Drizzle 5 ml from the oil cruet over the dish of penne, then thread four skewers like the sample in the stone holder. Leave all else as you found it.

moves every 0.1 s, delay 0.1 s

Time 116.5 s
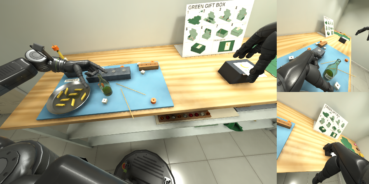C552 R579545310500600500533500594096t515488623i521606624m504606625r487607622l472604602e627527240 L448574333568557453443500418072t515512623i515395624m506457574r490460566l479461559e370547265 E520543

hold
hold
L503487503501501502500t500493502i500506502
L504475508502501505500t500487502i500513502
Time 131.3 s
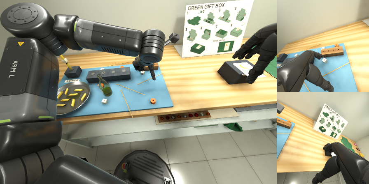C552 R579546310500600500533500594096t515488623i521606624m504606625r487607622l472604602e627527240 L510580349518598511549500413096t516512623i524396625m506394626r491460566l478460559e436520320 E520543

L486485494499506496500t500489501i500511500m500512500
L477475490499510492500t500493500i500509499m500512500
L470468486499512490500t500495500i500503499m500506500
L465463485498514489500i500501500m500501500
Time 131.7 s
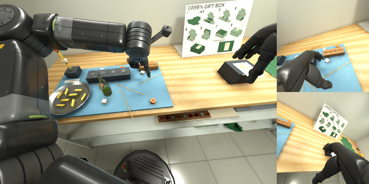C552 R578546310500600500533500594096t515488623i521606624m504606625r487607622l472604602e627527239 L504573346527596508540496409080t515502624i523408625m506406625r491460566l478460559e425520318 E520543

L465463485498515489500t500488501i500505501m500505500r500500498l501500499e437511469
L465462485498516488500t500498500i500501500m500501500r499500500l500501500e440516465
L466462484498516488500t500499500i500499500m500501500e447520464
L466463485498515488500r500500501
